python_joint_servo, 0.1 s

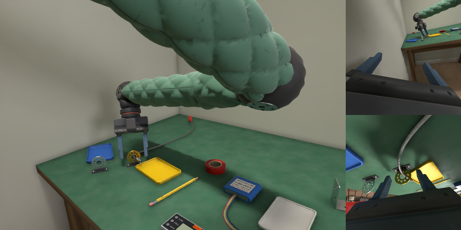R joints 36 55 -54 95 77 -104 36, 624 -424 836, -46 2 -89, -5 -100 0, 68. L joints -28 57 -29 132 50 12 131, 408 173 909, 69 -72 -7, -67 -60 -43, 110. Torso joints 824. Camera -65 -431 1171, 94 -18 -29, -20 -98 -5
right.servo_j([0.626, 0.957, -0.937, 1.662, 1.344, -1.814, 0.633])
right.gripper.move(0.068)
left.servo_j([-0.495, 0.986, -0.502, 2.301, 0.870, 0.202, 2.279])
left.gripper.move(0.110)
torso.move(0.824)

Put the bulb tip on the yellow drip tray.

right.servo_j([0.616, 0.994, -0.959, 1.736, 1.274, -1.782, 0.530])
left.servo_j([-0.495, 0.986, -0.502, 2.301, 0.870, 0.201, 2.279])
